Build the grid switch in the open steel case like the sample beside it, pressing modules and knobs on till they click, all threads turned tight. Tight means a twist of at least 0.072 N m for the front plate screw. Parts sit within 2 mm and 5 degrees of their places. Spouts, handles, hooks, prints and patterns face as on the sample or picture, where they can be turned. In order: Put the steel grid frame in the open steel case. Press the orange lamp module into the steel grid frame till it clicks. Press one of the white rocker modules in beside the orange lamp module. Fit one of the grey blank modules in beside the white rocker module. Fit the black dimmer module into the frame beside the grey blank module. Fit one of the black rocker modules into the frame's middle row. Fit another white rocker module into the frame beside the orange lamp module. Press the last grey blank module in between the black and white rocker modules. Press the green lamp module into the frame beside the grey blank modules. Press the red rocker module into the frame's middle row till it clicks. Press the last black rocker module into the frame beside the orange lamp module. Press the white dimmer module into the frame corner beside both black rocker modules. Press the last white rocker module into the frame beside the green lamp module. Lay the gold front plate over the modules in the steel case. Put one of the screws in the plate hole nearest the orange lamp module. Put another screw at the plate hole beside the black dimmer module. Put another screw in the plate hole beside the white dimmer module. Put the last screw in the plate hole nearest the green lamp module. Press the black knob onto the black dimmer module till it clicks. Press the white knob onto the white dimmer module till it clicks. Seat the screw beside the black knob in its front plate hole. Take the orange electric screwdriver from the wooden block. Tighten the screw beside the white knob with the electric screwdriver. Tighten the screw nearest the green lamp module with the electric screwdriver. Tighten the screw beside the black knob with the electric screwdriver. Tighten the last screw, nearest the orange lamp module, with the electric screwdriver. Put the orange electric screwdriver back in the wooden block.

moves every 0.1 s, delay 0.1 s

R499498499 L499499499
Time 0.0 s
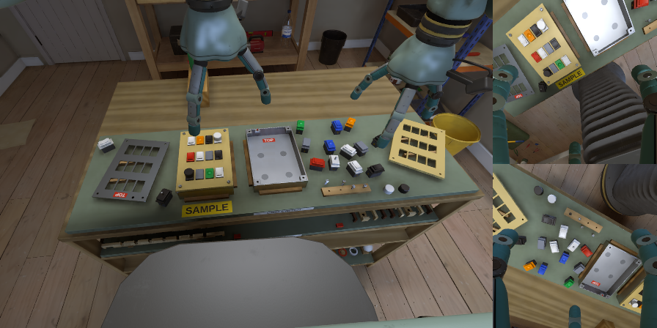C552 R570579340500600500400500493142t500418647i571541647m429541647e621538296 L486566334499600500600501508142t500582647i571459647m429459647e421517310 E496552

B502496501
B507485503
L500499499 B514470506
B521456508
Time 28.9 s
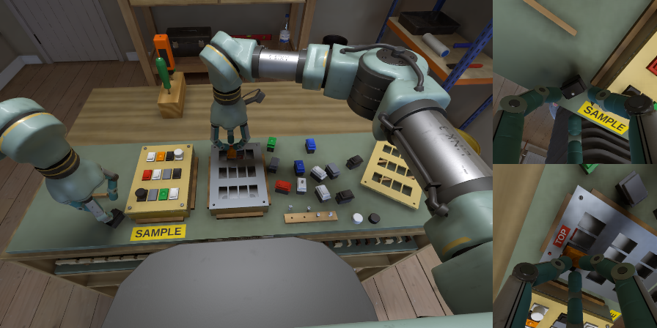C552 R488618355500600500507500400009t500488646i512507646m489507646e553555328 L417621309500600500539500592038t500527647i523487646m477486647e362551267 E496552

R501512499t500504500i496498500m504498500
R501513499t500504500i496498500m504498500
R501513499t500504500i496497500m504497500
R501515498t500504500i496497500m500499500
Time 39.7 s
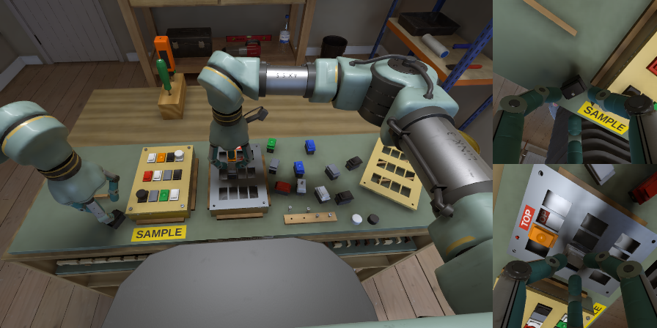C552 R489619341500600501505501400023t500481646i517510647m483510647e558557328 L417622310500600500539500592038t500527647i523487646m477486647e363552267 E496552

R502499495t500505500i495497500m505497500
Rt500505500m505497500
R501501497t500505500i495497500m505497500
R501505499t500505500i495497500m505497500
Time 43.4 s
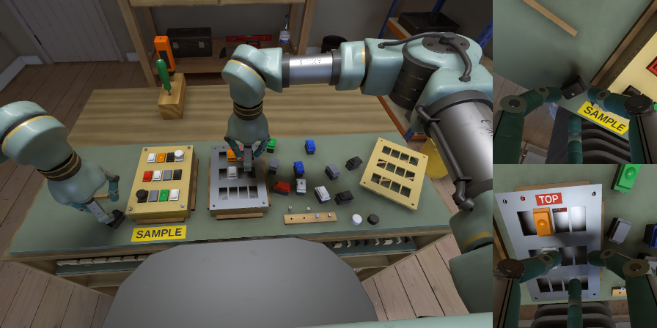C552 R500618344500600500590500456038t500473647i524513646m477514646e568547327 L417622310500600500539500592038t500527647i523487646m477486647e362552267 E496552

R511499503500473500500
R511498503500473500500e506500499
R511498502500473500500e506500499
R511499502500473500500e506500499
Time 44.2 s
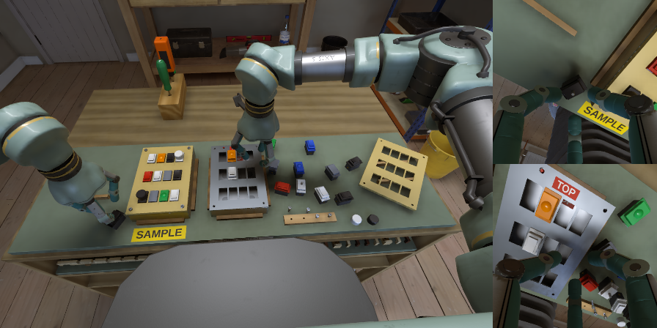C552 R506618346500600500599500512038t500473647i524513646m477514646e572545326 L417622309500600500539500592038t500527647i523487646m477486647e362552267 E496552

R511498503500473500500
R511499502500473500500
R511499503500474500500
R511499502500474500500
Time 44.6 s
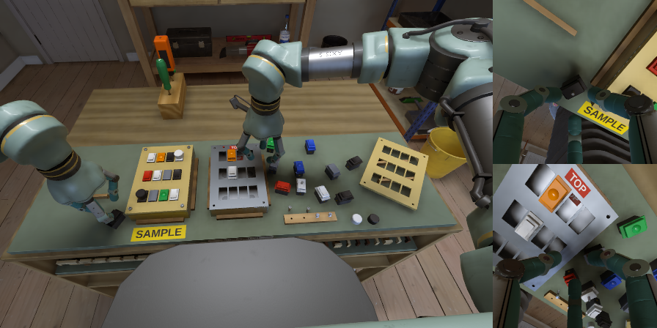C552 R509617347500600500592500539038t500473647i524513646m477514646e574543325 L417622309500600500539500592038t500527647i523487646m477486647e362551267 E496552

R511499502500474500500
R511499502500473500500
R511499502500473500500
R510499502500473500500
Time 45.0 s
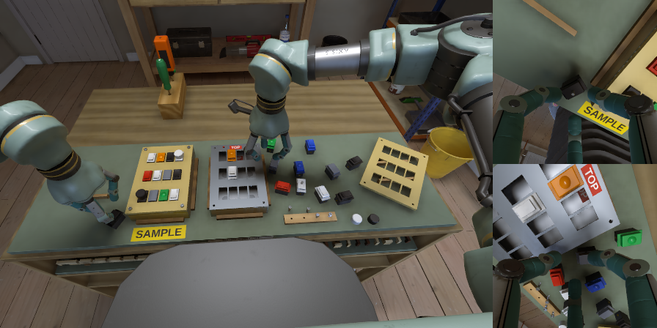C552 R511617348500600500580500560038t500473647i524513646m477514646e576541324 L417622310500600500539500592038t500527647i523487646m477486647e362552267 E496552

R510499502500473500500
R509499502500473500500
R509500502500473500500
R508501502500473500500
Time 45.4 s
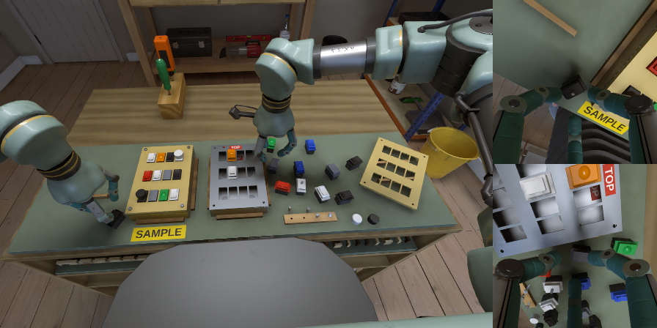C552 R514617349500600500557500582038t500473647i524513646m477514646e578540324 L417622310500600500539500592038t500527647i523487646m477486647e362552267 E496552

R508503502500474500500
R508508502500480500500
R508513501500487500500
R507512500
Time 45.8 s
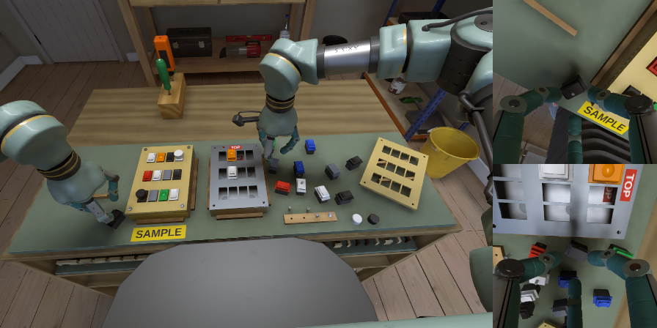C552 R517619350500600500534500594038t500473647i524513646m477514646e579540324 L417622310500600500539500592038t500527647i523487646m477486647e362552267 E496552

hold
hold
hold
hold
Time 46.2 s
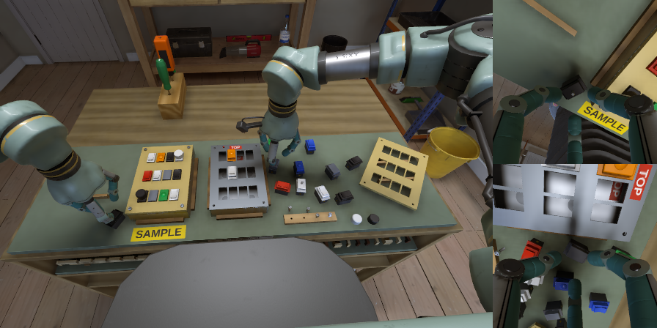C552 R518622350501600500531500595038t500473647i524513646m477514646e579541323 L417622309500600500539500592038t500527647i523487646m477486647e362552267 E496552

R501508500500498501500
R502516500500496501500
R502522500500495500500
R502523499501496500500
R501520499
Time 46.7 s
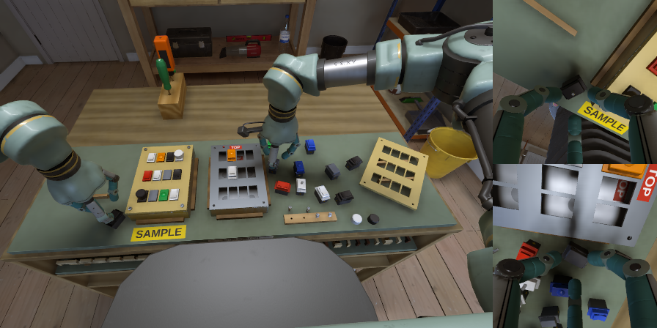C552 R518627351500600500527500596038t500473647i524513646m477514646e579544324 L417622309500600500539500592038t500527647i523487646m477486647e362552267 E496552

R501516499
R501510499
R501505499
hold
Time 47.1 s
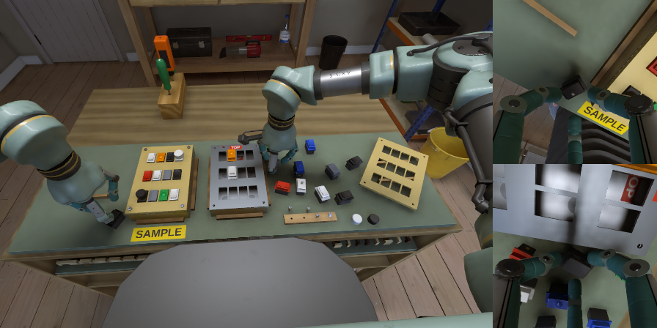C552 R518632351500600500526500597038t500473647i524513646m477514646e579547324 L417622309500600500539500592038t500527647i523487646m477486647e362552267 E496552

Rt500505500i497499500m503498500
Ri496498500m504498500
Rt500505500i496498500m504498500
Rt500505500i496498500m504498500
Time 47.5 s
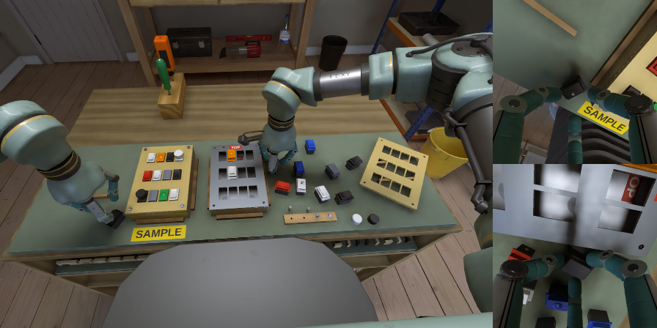C552 R518632351500600500526500597031t500477647i521512646m479512646e579547324 L417622309500600500539500592038t500527647i523487646m477486647e362552267 E496552

Rt500504500i496498500m504498500
Rt500501500i499500500m501499500
Rt500504498i495497498m505497498
Rt500507497i491495496m509495496
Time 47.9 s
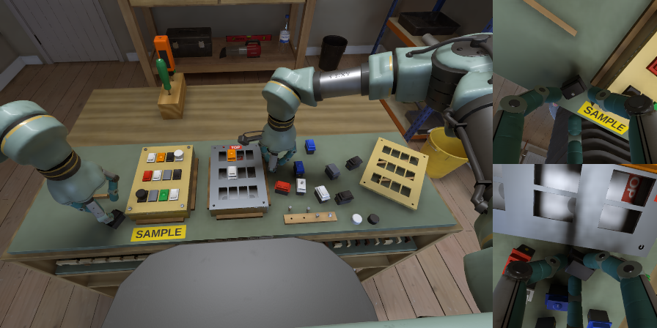C552 R518632351500600500526500597025t500481647i518510646m482510647e579547324 L417622309500600500539500592038t500527647i523487646m477486647e362552267 E496552

Rt500509496i489494495m511494495
hold
R501497499
R501486499t500505498
R501472498
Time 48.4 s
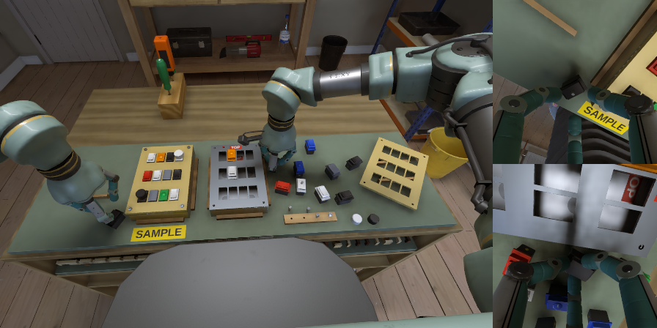C552 R518632351500600500526500597019t500484645i516509646m484509646e579547324 L417622309500600500539500592038t500527647i523487646m477486647e362552267 E496552

R500457497
R496449494499499500500
R484455483499494500500
R470467470498489500500
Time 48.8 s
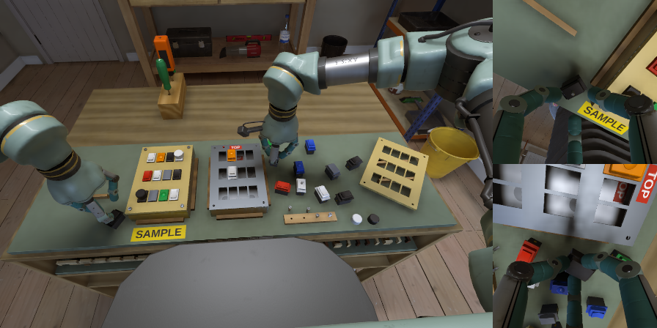C552 R518622350500600501526499597019t500484645i516508646m484509646e580541323 L417622309500600500539500592038t500527647i523487646m477486647e362552267 E496552

R457481458497484500500
R450491452497482500500
R448496450496481500500
R450499451497482501500
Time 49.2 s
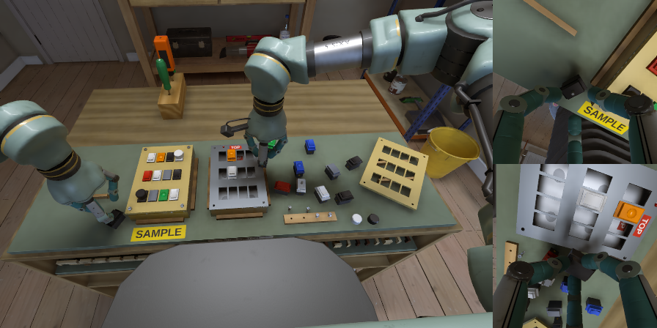C552 R505614338500600498510502599019t500484645i516508646m484509646e569535325 L417622310500600500539500592038t500527647i523487646m477486647e362552267 E496552

R458504457497485501500
R467510466498488501500
R479516478
R489520487499496500500
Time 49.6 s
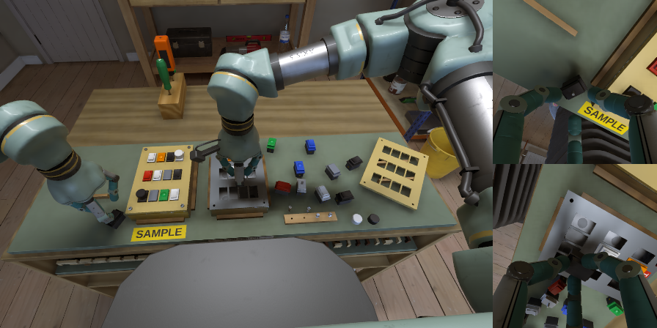C552 R492616326501600495495505600019t500484645i516508646m484509646e559537327 L417622310500600500539500592038t500527647i523487646m477486647e363552267 E496552

R496516494
hold
R501504499
Ri490497495m510496495
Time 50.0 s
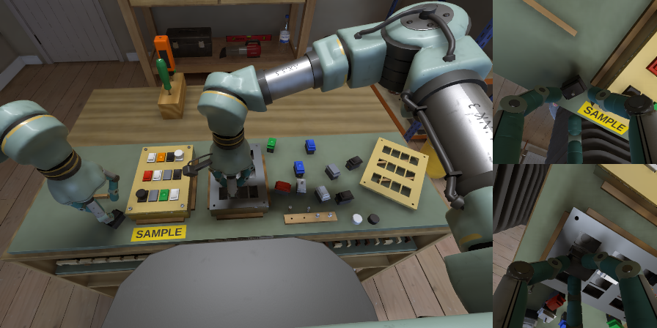C552 R490620324501600494492506600019t500484645i516508646m484509646e557540327 L417622310500600500539500592038t500527647i523487646m477486647e363551267 E496552

hold
R501499499
hold
hold
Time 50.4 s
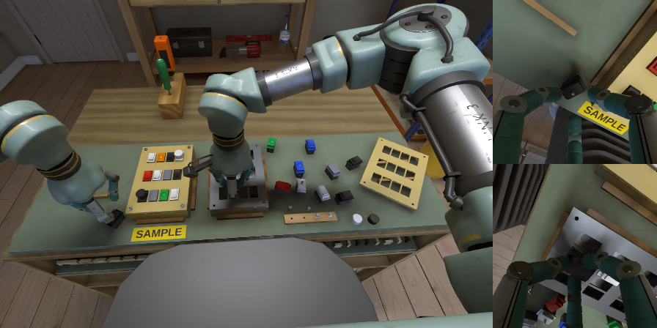C552 R490621324501600494492506600019t500484645i516509645m484509646e557540327 L417622310500600500539500592038t500527647i523487646m477486647e363551267 E496552

R501500498500500501500
R501502498
R501505498
R501508499
R501510499m511497495
R501508499
